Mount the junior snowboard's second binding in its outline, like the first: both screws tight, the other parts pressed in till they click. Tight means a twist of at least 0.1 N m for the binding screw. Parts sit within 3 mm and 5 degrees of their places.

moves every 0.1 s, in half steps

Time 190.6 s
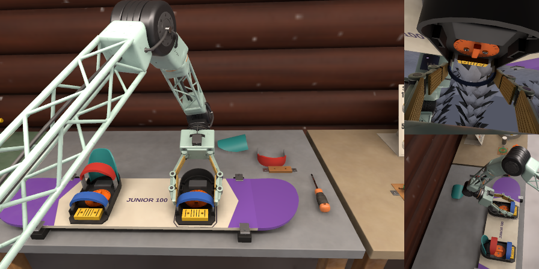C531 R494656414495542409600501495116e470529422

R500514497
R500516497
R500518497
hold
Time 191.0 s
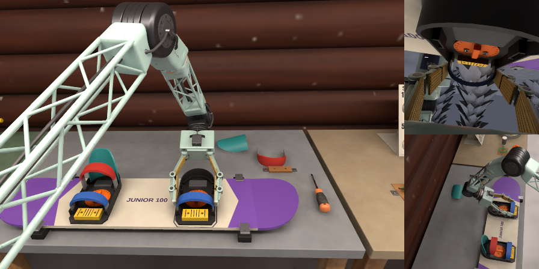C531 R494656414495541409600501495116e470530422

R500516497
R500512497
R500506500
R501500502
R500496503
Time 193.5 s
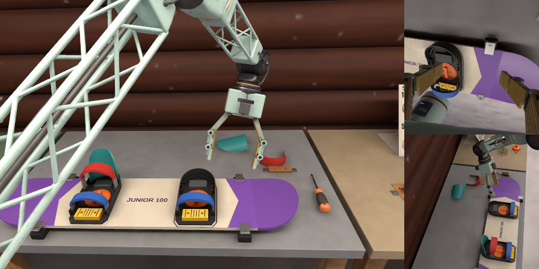C531 R528644449478593470597519487142e490500394

R597524597560508489500
R597526597555508486500
R596532595551508484500
R595536594548508481500
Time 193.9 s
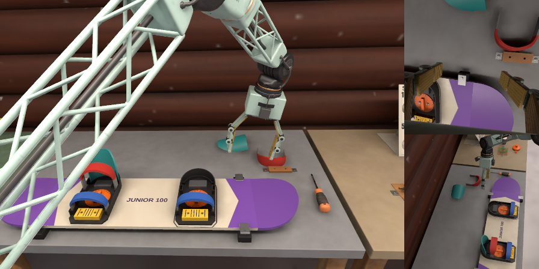C531 R547649469484599505598517489142e499502388

R595536594546508478500
R591536589542508476500
R582536581537508476500
R565532566530508480500
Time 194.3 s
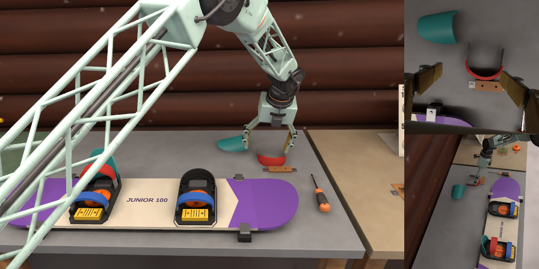C531 R565656487497595530599507488142e505508388

R548524549522506483500
R527514529514504489500
R511510511
R502506503505502496500
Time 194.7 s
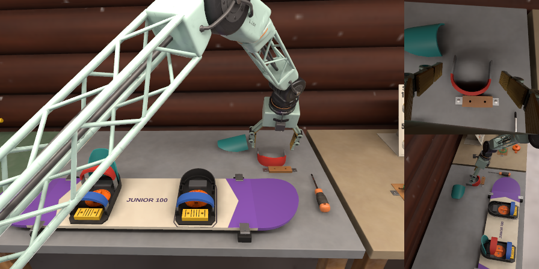C531 R572659494504592539599502486142e506511389

hold
hold
hold
hold
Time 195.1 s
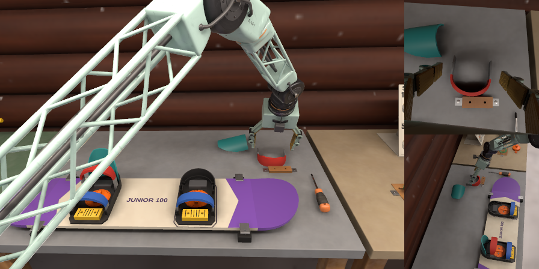C531 R572660494505592540599501485142e506511389

R500516500
R500532500
R500548500502500499500
R500548497
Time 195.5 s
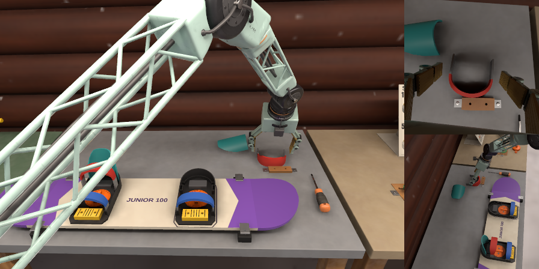C531 R572665494505592540599501485142e507514391

R500538497
R500528500
hold
R500502500
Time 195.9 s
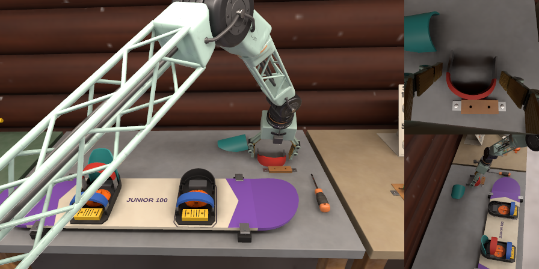C531 R572671493506591541599501485142e508517392

hold
R500500500499500498463
hold
hold
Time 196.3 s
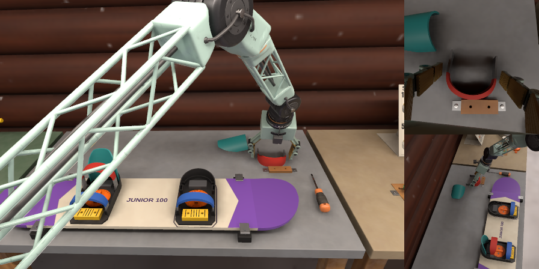C531 R572671493506591540599500485142e508517392

hold
hold
hold
hold
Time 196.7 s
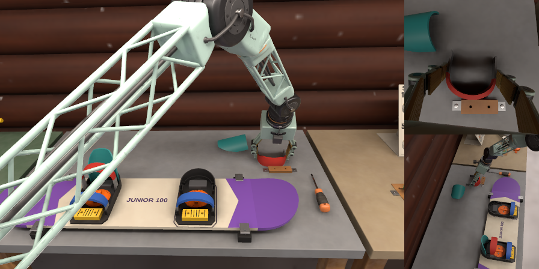C531 R572671493506591540599500485116e508517392

hold
R501498502
R500490507
R501478514
